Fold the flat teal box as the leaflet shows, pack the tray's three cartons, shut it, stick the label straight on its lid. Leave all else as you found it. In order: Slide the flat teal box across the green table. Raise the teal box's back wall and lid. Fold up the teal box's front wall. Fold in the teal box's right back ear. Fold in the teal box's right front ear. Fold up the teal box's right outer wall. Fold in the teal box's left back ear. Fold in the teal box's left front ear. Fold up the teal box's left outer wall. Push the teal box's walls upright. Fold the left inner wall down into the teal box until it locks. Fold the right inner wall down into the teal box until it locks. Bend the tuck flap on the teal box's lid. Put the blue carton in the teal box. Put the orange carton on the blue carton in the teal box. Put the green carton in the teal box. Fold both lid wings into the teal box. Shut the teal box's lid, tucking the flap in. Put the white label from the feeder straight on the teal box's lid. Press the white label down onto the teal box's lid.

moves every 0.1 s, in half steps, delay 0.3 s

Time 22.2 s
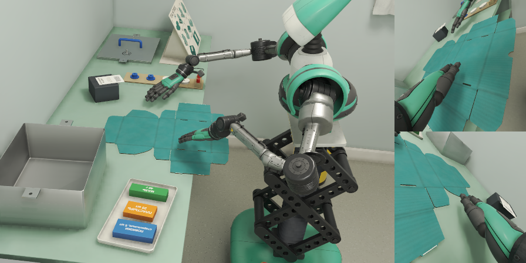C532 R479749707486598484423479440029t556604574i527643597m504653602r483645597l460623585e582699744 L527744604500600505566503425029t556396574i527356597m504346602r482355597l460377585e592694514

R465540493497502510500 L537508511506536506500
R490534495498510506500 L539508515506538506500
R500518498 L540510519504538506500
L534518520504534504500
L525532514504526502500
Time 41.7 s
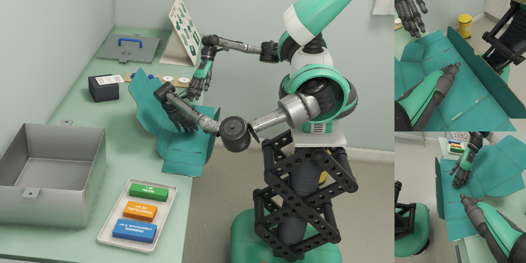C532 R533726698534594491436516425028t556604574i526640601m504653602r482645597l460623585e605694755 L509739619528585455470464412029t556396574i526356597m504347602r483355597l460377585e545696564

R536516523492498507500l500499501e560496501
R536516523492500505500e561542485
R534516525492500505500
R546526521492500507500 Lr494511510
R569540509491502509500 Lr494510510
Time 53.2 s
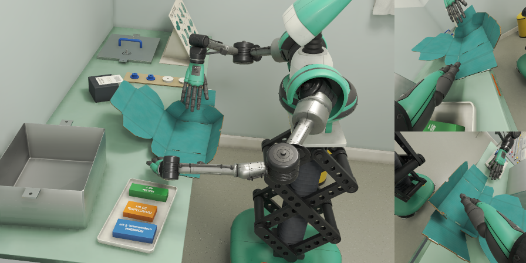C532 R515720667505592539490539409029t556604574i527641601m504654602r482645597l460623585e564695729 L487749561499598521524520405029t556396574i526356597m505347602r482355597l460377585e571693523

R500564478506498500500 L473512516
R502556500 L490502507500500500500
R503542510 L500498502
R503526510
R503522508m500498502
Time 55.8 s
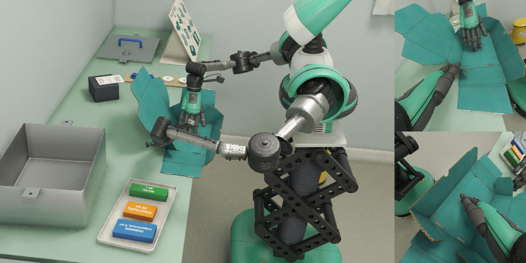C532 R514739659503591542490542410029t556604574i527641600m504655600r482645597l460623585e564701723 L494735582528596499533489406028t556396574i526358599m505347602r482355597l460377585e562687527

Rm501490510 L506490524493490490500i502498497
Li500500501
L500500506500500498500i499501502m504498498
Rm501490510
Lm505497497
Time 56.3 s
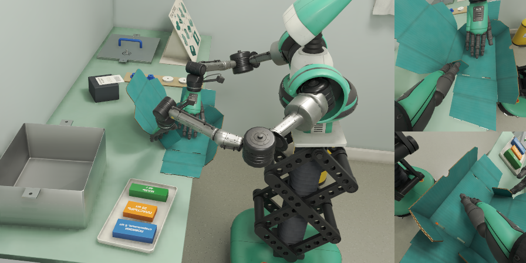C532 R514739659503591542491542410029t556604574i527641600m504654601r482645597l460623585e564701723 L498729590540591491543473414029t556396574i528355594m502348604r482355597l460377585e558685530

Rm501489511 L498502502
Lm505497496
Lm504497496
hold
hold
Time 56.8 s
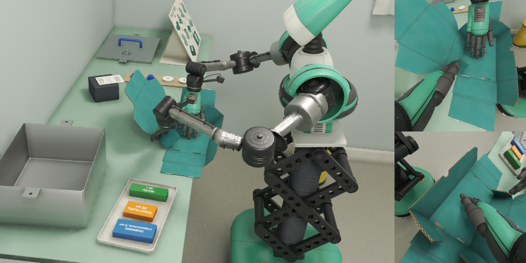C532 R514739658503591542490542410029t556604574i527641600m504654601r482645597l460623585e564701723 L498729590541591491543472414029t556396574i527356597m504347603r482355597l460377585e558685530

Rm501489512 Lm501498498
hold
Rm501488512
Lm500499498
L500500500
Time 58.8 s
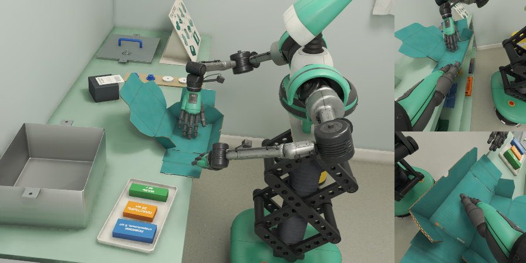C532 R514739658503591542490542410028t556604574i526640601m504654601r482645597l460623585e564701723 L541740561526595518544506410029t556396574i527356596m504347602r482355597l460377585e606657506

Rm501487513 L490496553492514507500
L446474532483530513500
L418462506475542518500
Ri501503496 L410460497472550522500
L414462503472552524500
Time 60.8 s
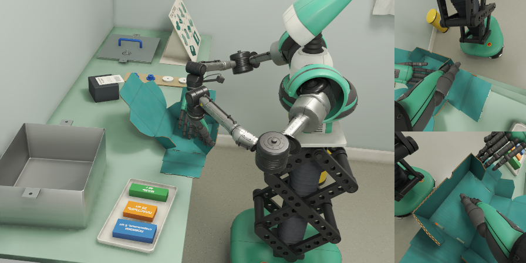C532 R514739658503591542490542410028t556604574i526640601m505653602r482645597l460623585e564701723 L511727586461588475446456429029t556396574i527356596m505348604r482355597l460377585e567683521

L498500500500498500500m499499499
Rm501487513 L498496494500492496500
L499490486500484494500
L498482478501474490500m499498498
L498478470501468486500
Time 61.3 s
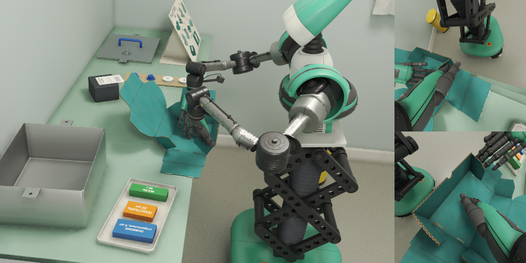C532 R514739658503591542490542410028t556604574i526640601m504654602r482645597l460623585e564701723 L511728585461588474446455428029t556396574i527356596m505347602r482355597l460377585e567683521

L500476468501466484500
Rm501488512 L504478468501464486500
L511486465505464488500m500500501
L521496462509464487500
Rm501488511 L535510457513464491500m501501501
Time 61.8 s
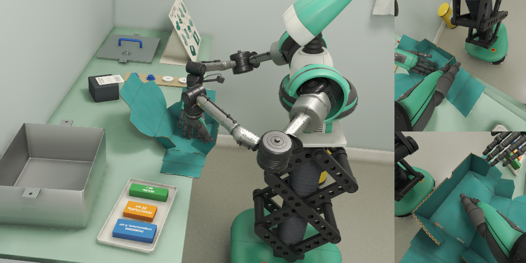C532 R514739658503591542490542410028t556604574i526640601m504653602r482645597l460623585e564701723 L512722578478592467462461416030t556396574i527356596m504346601r483355597l460377585e569681519

L545520454515466493500m501500500
L549526454518466495500
Rm501488512 L551528456518466495500m500501500
L551528458518466497500m500501501
L551528462520468496500
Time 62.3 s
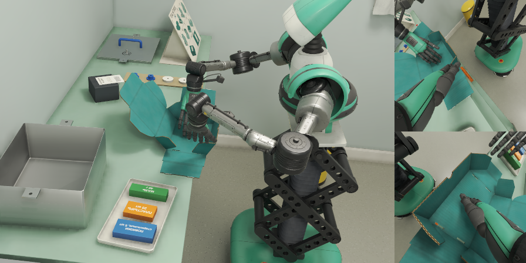C532 R514739658503591542490542410028t556604574i526641601m504653602r482645597l460623585e564701723 L521724568497596473488473404030t556396574i527356596m505346601r483355597l460377585e586674510

L550534468520468496500
Rm501487512 L546540476518466497500
L541552487518466499500e548464502
L538564499518466501500
L533574512518468503500
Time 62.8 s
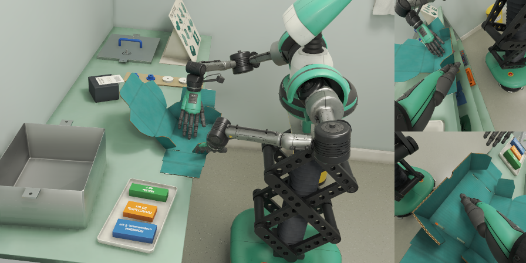C532 R514739658503591542490542410028t556604574i526641601m504654602r482645597l460623585e564701723 L535732559505599491518490402029t556396574i527356596m505346602r483355597l460377585e607657506

L530582520518468505500
L526584526518466505500
L522580528516468505500
Rm501487513 L503560534510474503500
L479534542506482504500
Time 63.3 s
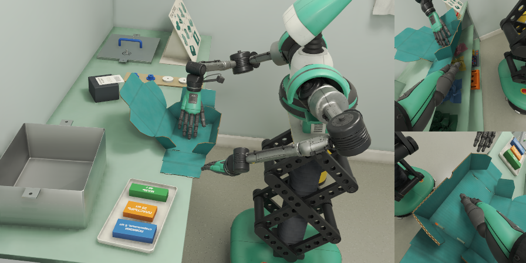C532 R514739658503591542490542410028t556604574i526641601m504653602r482645597l460623585e564701723 L545751562504599509547506412029t556396574i527356596m505347602r483355597l460377585e611655506

L465512545504488504500
L463498539502494504500
L469476520502502506500
L474460502500510506500l500500501
L467452494502518506500l500499500
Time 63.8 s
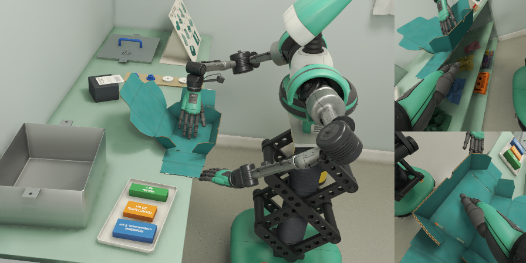C532 R514739658503591542490542410028t556604574i526641601m504653602r482645597l460623585e564701723 L542762572498598518562515423029t556396574i527356596m505347602r483355597l460377585e604663506

L460456497504524506500m499499499
L450462502506532506500m499499498
L446468506506536504500m499499498l500501500
Rm502488512 L445472512506538502500m500500499
L447474518504538500500i499497496
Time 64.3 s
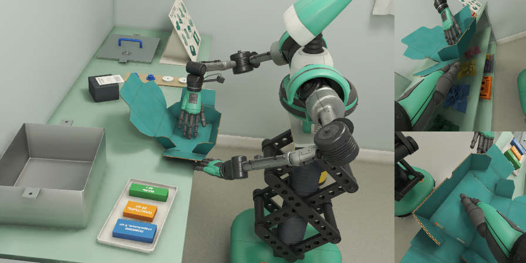C532 R514739658503591542490542410028t556604574i526641600m504653602r482645597l460623585e564701723 L534752572496598520550519415028t556396574i528359600m504347602r483355597l460377585e603664506

L446476524502538500500i499496496m500500501
Rm502488511 L444478532500536500500i499496495m500499499
L447480542494534498500
L453480548488532499500i500498497m500497497
L466480551478526500500i501500499m500495495
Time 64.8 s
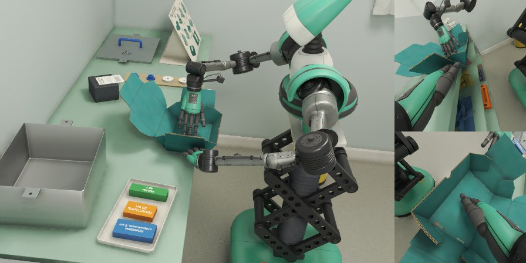C532 R514739658503591542490542410028t556604574i526641600m504653602r482645597l460623585e564701723 L520745576503597524517523404028t556396574i526357597m504349604r483355597l460378585e588676509

L476482552472518500500i501500500m499495495
L487490545474510502500i501501500m497494493e454496526
L495496537480506502500i500501500m496493492
L498500522488502501500m495493491
Li500496495
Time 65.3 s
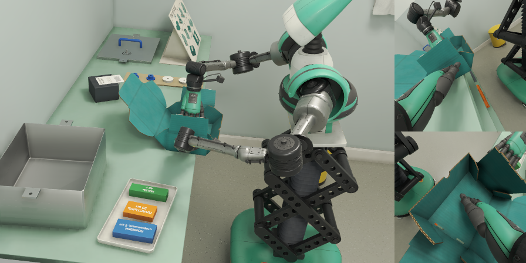C532 R514739658503591542490542410027t556604574i526641600m504651604r482645597l460623585e564701723 L511740586507600507495508400026t556396574i526358599m508351607r483355597l460378585e572680518

Lm497495494
Rm501493507 Lm497495493
Rm501494506 L500506504i501497496m497495493
Rm501495505 L504506498502498498500i500501500m496494493
Rm501496504 L505506486510496497500m497496495
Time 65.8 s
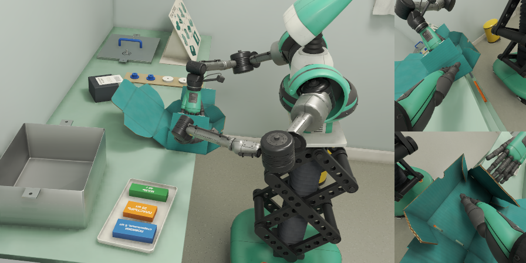C532 R514739659503591541490541409026t556604574i526641600m505649606r482645597l460623585e564701724 L511739589506600501493502400027t556396574i526359600m505348603r483355597l460378585e570680519

Rm501497504 L507510465518492499500i500497496m498496495
Rm500497503 L510514447524488500500i501495494m500498498
Rm500496504 L509524433518488505500m501498498
Rm500497503 L502530426511490507500m502500500
L492514424501488508500m502503504
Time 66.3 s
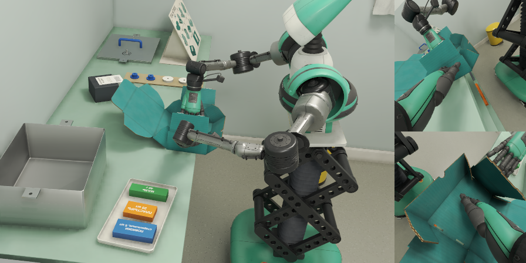C532 R514739659503591541490541409028t556604574i526641600m505652605r482645597l460623585e564701724 L512741585506599512497512401029t556396574i526361602m501343597r483355597l460378585e577680515

R502516502m501498502 L482488427492486505500m502504505
R502506498 L475456434484484501500
R501492492 L470440442480484498500m501500500
R499458488m501499501 L473442456482486497500m500501500
R499426490 L482456469486490499500
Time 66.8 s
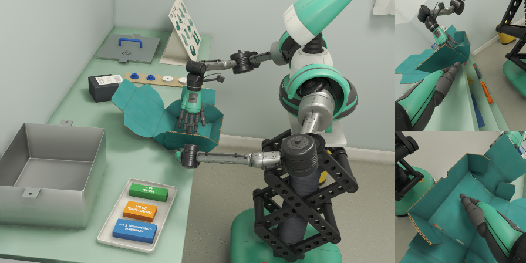C532 R514739659503591542490542410028t556604574i526641600m504652604r482645597l460623585e564701723 L511742566499599516508516402027t556396574i527359601m504348604r483355597l460378585e585675510

R500420494m500502498 L493476484i500501500
R502436498m499503497e480462498 L498492496498498500500i500497496m500496494
R502466502e488472505 L500500500
R500488502
hold
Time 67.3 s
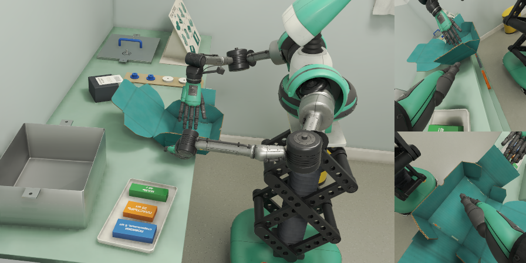C532 R514725657505589546491546412027t556604574i526641600m505651604r482645597l460623585e558694720 L506731557499600504517504401024t556396574i526361602m504352608r483355597l460378585e586673510

hold
hold
Li500501500
Li500497496m500501500
R502500502 Lm500497496
hold
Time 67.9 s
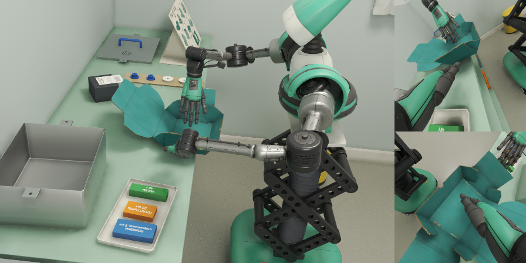C532 R514722657505588547491547412028t556604574i526641600m504653603r482645597l460623585e557693720 L506731557499600504517504402026t556396574i526359601m504350606r483355597l460378585e586673510

hold
Ri500500499 Li500501500
Li501497496
Lt503502501i500498497
Ri500504495 Lt518519511i499505504m500502500r500502502
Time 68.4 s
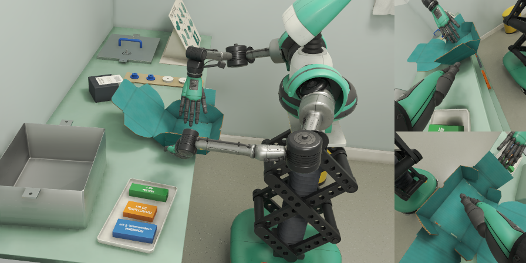C532 R515722657505588547491547412028t556604574i526641600m504653603r482645597l460623585e558693721 L506731557499600504517504402026t556396574i526360601m504350607r483355597l460378585e586673510

Lt521547530i497519516m500517512r502511510l502502503
Lt501575543i496528519m500535518r503518515l506509511
Lt458590540i497520512m500534514r504530519l509516515
Ri501503496 Lt442572521i498514507m500523507r503521512l509514512
Lt459540505m500512502r502515507l505507505
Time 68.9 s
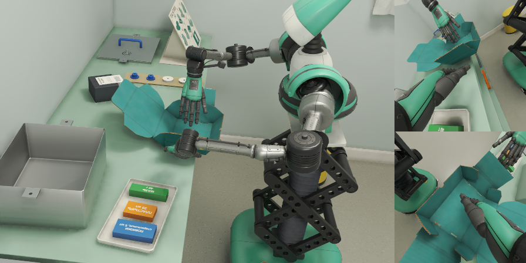C532 R515722657505588547491547412028t556604574i526640601m504653603r482645597l460623585e558693721 L506731557499600504517504402050t576438602i523380617m504368618r484365607l463380589e586673510

Lt483519497r501509504l502502502
Lt493507498
Rt503498501i500501498 Lt493504498r500504501l501500500
Rt518481512i498493507m500494506r501498503 Lt494501499
Rt521453530i496480516m500479515r502489510l502497504
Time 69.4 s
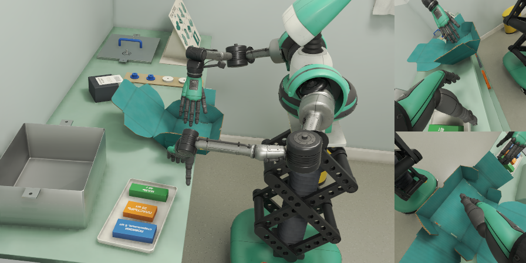C532 R515722657505588547491547412028t556604574i527641601m504653603r482645597l460623585e558693721 L506731557499600504517504402096t521511624i521394624m504393625r488392622l471396602e586673510

Rt499425544i496476518m500464520r503480516l505494507
Rt456411539i497475514m500464515r504470519l508488512
Rt442429521r503474514l509487512
Rt459459504m500488502r502483507l506490509
Rt483481497r501492502l503496504
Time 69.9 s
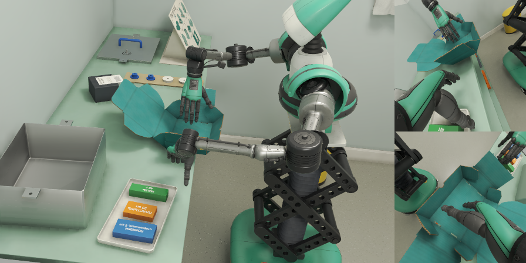C532 R515722657505588547491547412071t562530620i522614621m504618623r485625614l465616592e558693721 L506731557499600504517504402096t515512623i521394624m504393625r488393621l472396602e586673510

Rt491493497l502496503
Rt494497499
hold
Le500516502
Le504522502
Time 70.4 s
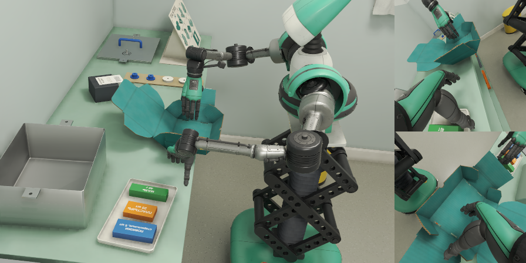C532 R515722657505588547491547412096t516488623i521606624m504607625r488607621l472605602e558693721 L506731557499600504517504402096t515512623i521394624m504393625r488393621l472396602e586673510

Le502528504
Le502526504
Le502528504
Le502532506
Le503538508
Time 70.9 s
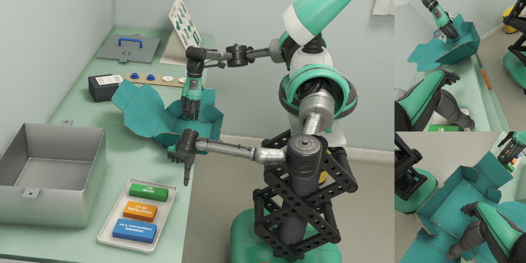C532 R514722657505588547491547412096t515488623i521606624m504607625r488607621l472604602e558693721 L506731557499600504517504402096t515512623i521394624m504393625r488393621l472396602e587678510

Le501542512
Le501550516
L500500502e500554520
Le498560526
Le494564533
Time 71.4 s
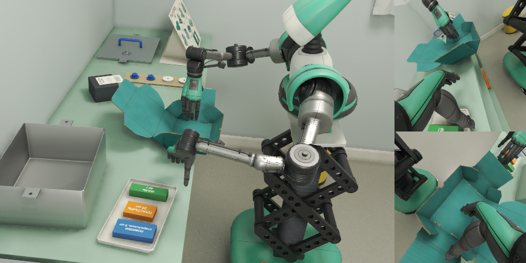C532 R514722657505588547491547412096t515488623i521606624m504607625r488607621l472604602e558693721 L506731557499600504517504402096t515512623i521394624m504393625r488393621l472396602e587688513

Le493562537
L502500500500500498500e494542527
hold
hold
hold
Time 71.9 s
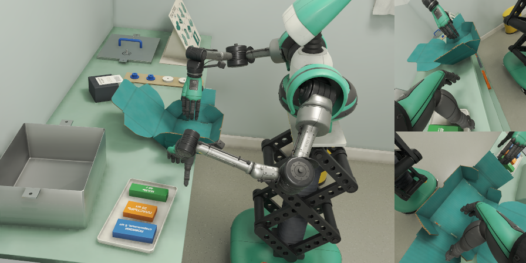C532 R514722657505588547491547412096t515488623i521606624m504607625r488607621l472604602e558693721 L506731557499600504517504402096t515512623i521394624m504393625r488393621l472396602e586703520

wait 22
Rt500502501i500498501m500499501r500498500
R504500496498508502500t500507501i500489501m500493500r500493500l500496502 L496500504502494496500
R509500491496516504500t500512501i500484501m500488500r500488500l500492504 L490500507503488490500
R517498487492524507500t500512501m500489500r500487500 L485498511507482481500
R521498482491532511500t500512500i500490500m500488500r500487500l500495503 L481498513508478477500
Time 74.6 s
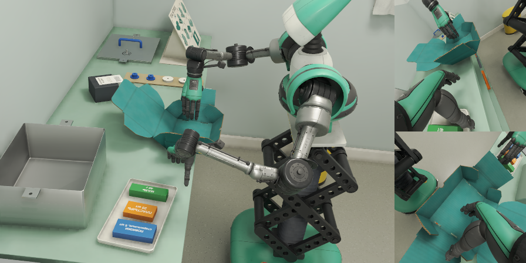C532 R515722657505588547491547412096t515489623i521605625m504606625r488605621l472604602e558693721 L506731557500600504517504402096t515512623i521394624m504393625r488393621l472396602e586703521

R523498482491536511500t500512500i500488500m500488500r500487500l500494503 L479498516508474475500
R523500482491536509500t500512500i500487500m500488500r500487500l501492503 L479498518508474475500
R523500482491536509500t500512500i500488500m500488500r500488500l501489502 L479498518510474475500
R523500482491536511500t500510500i500495500m500488500r500489500l500489501 L479498518510474475500
R523498482491536511500t500509500i500495500m500489500r500495500l500489500 L477498518508474475500
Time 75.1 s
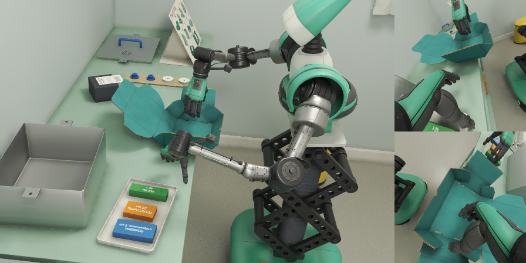C532 R520722652510592537462538416057t515510625i521580625m504584625r488582621l472592608e561697724 L501731561519597513539504408096t515512623i521394624m504393625r488393621l472396602e579704525

R523498482491536509500t500502500i500496500m500495500r500496500l500489500 L477496518508474475500
R523500482491536509500t500503500m500497500l500496500 L479496520508474477500
R525500480491536511500l500496500 L479496520508474477500
R525500480491534511500t500512498i499495499m500496499 L479496520508474475500
R525498482491534509500t500502500i500499500m500499500 L477494520508474475500
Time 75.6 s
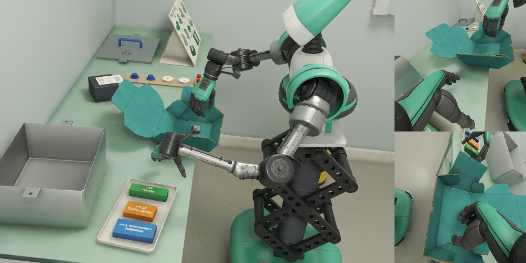C532 R525722648512596526435528429036t515520625i521571625m504571625r488572621l473575609e565701725 L497730566535590526558501419096t515512623i521394624m504393625r488393621l472396602e572705529

R525500482491536509500i500501500m500501500 L477494520510474475500
R525500482491536509500 L477494520510474475500
R523500480491536509500 L478494522508474475500
R523500480491536509500 L475492520508474477500
R525500480491536511500 L476492522508474477500
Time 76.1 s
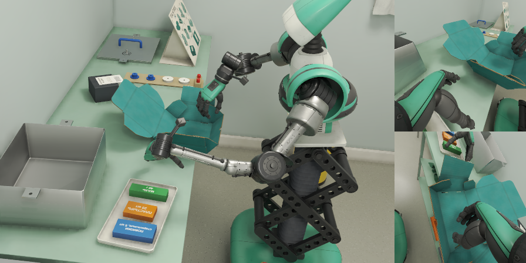C532 R532722642509599514414515452030t515525624i521569625m504570625r488571621l473573609e567705723 L491728572546578543575491435096t515512623i521394624m504393625r488393621l472396602e567705534

R525500482493536511500 L476492522508474475500
R523506482491534511500 L476492522508474475500
R519516485491532513500 L474494522510474475500
R507534491495520514500e510512497 L470498530510476477500
R496546496497508514500e515506515 L467506543508482479500
